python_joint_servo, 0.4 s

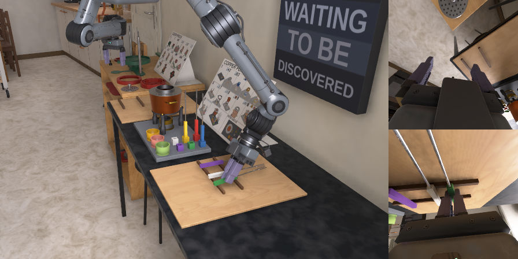R joints -2 60 -43 54 -69 -14 -108, 54 -597 29, -54 4 -84, -6 -100 0, 10. L joints -35 -11 32 130 64 -101 -66, 100 430 196, 0 0 -100, 50 -87 0, 94. Torso joints 583. Base. Camera -572 -1331 633, 51 76 -41, 83 -56 1
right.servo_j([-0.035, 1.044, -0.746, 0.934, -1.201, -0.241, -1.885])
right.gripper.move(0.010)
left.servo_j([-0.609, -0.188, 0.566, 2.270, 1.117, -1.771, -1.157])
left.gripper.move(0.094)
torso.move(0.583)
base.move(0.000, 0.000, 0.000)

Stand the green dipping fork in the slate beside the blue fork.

right.servo_j([-0.239, 1.201, -0.654, 1.234, -1.093, -0.181, -1.727])
right.gripper.move(0.006)
left.servo_j([-0.609, -0.187, 0.567, 2.270, 1.117, -1.772, -1.157])
